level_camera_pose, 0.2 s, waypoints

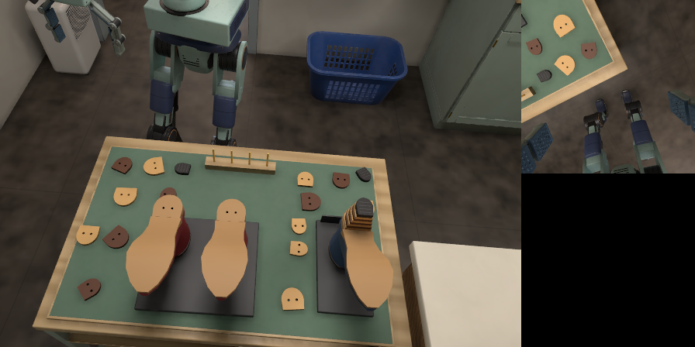R -362 586 759, 0 100 0, -96 0 28, 138. Base. Camera 932, 4 82 58, 100 -5 0
R410647440500600500404500528138 B500500500

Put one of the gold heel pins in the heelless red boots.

B511497515
